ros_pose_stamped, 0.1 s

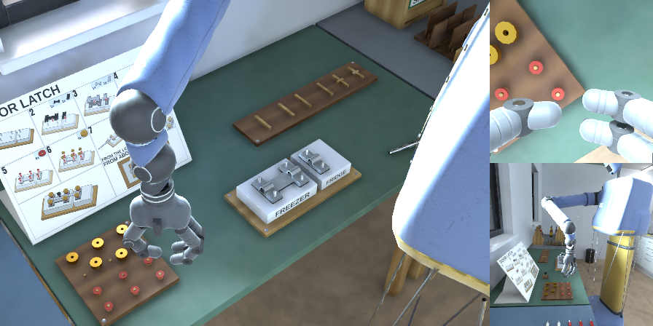R 573 181 79, -1 0 -100, -87 -49 1, 17, tips 0 -21 159, 15 19 160, -15 19 160. Base. Camera 48 766 1111, 36 -61 -71, -86 -52 1
pose: {position: {x: 0.5726, y: 0.1807, z: 0.0788}, orientation: {x: 0.864, y: -0.504, z: -0.005, w: 0.002}}
gripper: {position: 0.0173}
thumb: {thumb_x: 0.0000, thumb_y: -0.0206, thumb_z: 0.1588}
index: {index_x: 0.0152, index_y: 0.0192, index_z: 0.1604}
middle: {middle_x: -0.0152, middle_y: 0.0192, middle_z: 0.1604}
base: {forward: 0.0000, left: 0.0000, turn_left: 0.000}

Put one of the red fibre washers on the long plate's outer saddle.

pose: {position: {x: 0.5776, y: 0.1991, z: 0.0557}, orientation: {x: 0.885, y: -0.466, z: -0.004, w: -0.002}}
gripper: {position: 0.0174}
thumb: {thumb_x: 0.0000, thumb_y: -0.0213, thumb_z: 0.1591}
index: {index_x: 0.0152, index_y: 0.0201, index_z: 0.1603}
middle: {middle_x: -0.0152, middle_y: 0.0201, middle_z: 0.1604}
